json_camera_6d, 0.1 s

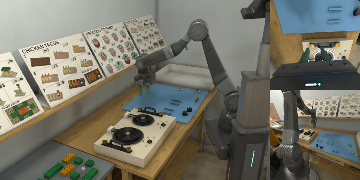R 57 28 1606, 3 92 39, 90 15 -41, 38. Base. Camera 830, -3 -92 -39
{"arm": {"position": [0.057, 0.028, 1.606], "rotation": [0.436, -0.366, 0.822, 0.899, 0.145, -0.412], "gripper": 0.038}, "base": [0.000, 0.000, 0.000]}

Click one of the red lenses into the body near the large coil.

{"arm": {"position": [0.107, 0.012, 1.627], "rotation": [0.340, -0.379, 0.861, 0.940, 0.105, -0.324], "gripper": 0.035}, "base": [0.000, 0.000, 0.000]}
